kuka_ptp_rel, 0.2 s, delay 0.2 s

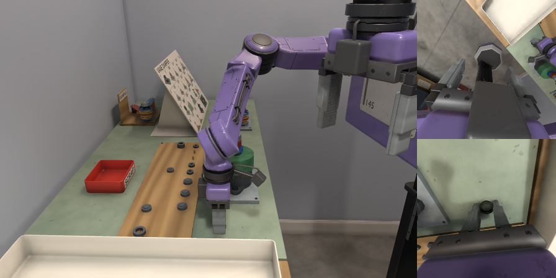R joints 97 4 62 74 -53 -78 98, 518 26 5, 0 0 -100, 20 98 0, 31. L joints 151 68 62 118 72 135 -159, 374 282 333, 0 0 -100, 38 -92 0, 94. Torso joints 775. Base. Camera 616 648 500, -11 -91 -41, -99 14 -3

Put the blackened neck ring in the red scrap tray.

R: PTP_REL {A1 3.40, A2 2.24, A3 0.65, A4 2.20, A5 2.85, A6 -2.19, A7 -0.14}
R: GRIP(22.0)
L: PTP_REL {A1 -0.04, A2 -0.04, A3 0.04, A4 0.02, A5 0.03, A6 -0.04, A7 0.07}
